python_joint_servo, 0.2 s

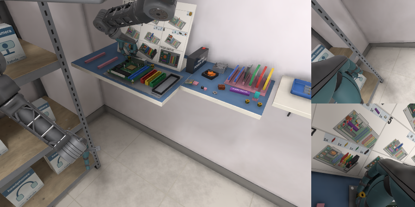R joints 47 -5 -84 52 17 -90 120, 530 16 914, 0 0 -100, 59 -81 0, 11, tips 16 34 123, 24 58 124, 6 62 125, -10 40 64. L joints -9 7 -83 44 -47 -63 145, 76 114 632, -1 0 -100, -88 -48 0, 96, tips 15 12 123, 21 -106 124, 4 -106 125, -13 -107 122. Torso joints 577. Camera -371 -267 1364, 76 11 -64, 15 -99 0
right.servo_j([0.828, -0.094, -1.465, 0.900, 0.295, -1.567, 2.100])
right.gripper.move(0.011)
right.move_thumb(0.016, 0.034, 0.123)
right.move_index(0.024, 0.058, 0.124)
right.move_middle(0.006, 0.062, 0.125)
right.move_ring(-0.010, 0.040, 0.064)
left.servo_j([-0.151, 0.128, -1.443, 0.773, -0.828, -1.100, 2.530])
left.gripper.move(0.096)
left.move_thumb(0.015, 0.012, 0.123)
left.move_index(0.021, -0.106, 0.124)
left.move_middle(0.004, -0.106, 0.125)
left.move_ring(-0.013, -0.107, 0.122)
torso.move(0.577)

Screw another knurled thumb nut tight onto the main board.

right.servo_j([0.863, 0.087, -1.585, 1.166, 0.275, -1.381, 1.861])
right.gripper.move(0.012)
right.move_thumb(0.015, 0.034, 0.123)
right.move_index(0.023, 0.059, 0.124)
left.servo_j([-0.151, 0.128, -1.443, 0.774, -0.828, -1.099, 2.530])
